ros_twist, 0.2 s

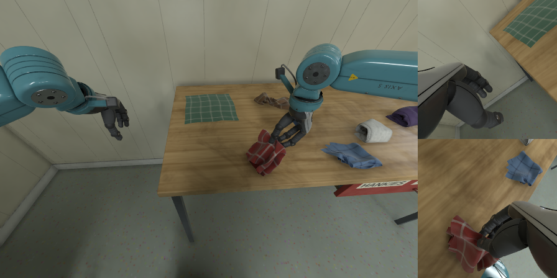R 528 -199 900, -3 52 -86, 5 -85 -52, 0, tips 17 42 123, 23 56 125, 4 56 125. L 547 260 932, 0 -1 -100, -99 -15 0, 43, tips 15 -18 125, 22 -76 125, 4 -76 126. Base. Head 0 45. Camera 211 0 1227, 71 0 -71, 0 -100 0

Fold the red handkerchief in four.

right_twist: {linear: {x: 0.005, y: -0.078, z: -0.054}, angular: {x: 0.11, y: 0.01, z: 0.00}}
right_gripper: {position: 0.000}
right_thumb: {thumb_x: 0.000, thumb_y: 0.000, thumb_z: 0.000}
right_index: {index_x: 0.000, index_y: 0.000, index_z: 0.000}
right_middle: {middle_x: 0.000, middle_y: 0.000, middle_z: 0.000}
left_twist: {linear: {x: 0.000, y: 0.000, z: 0.000}, angular: {x: 0.00, y: 0.00, z: 0.00}}
left_gripper: {position: 0.043}
left_thumb: {thumb_x: 0.000, thumb_y: 0.000, thumb_z: 0.000}
left_index: {index_x: 0.000, index_y: 0.000, index_z: 0.000}
left_middle: {middle_x: 0.000, middle_y: 0.000, middle_z: 0.000}
cmd_vel: {linear: {x: 0.000, y: 0.000}, angular: {z: 0.00}}
head: {pan: 0.00, tilt: 0.00}
